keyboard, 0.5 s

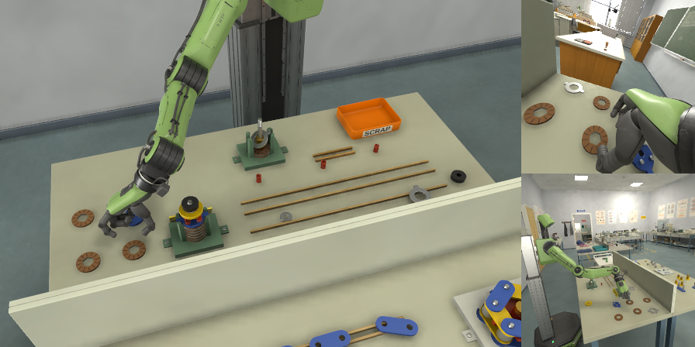R -318 906 673, 1 96 -27, -99 -2 -10, 37, tips 15 11 113, 15 83 114, 7 44 74, -10 40 66. Base. Camera 1749, -1 72 69, 100 1 0

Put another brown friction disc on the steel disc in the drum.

> d4 f8 s5 q2 l1 x1
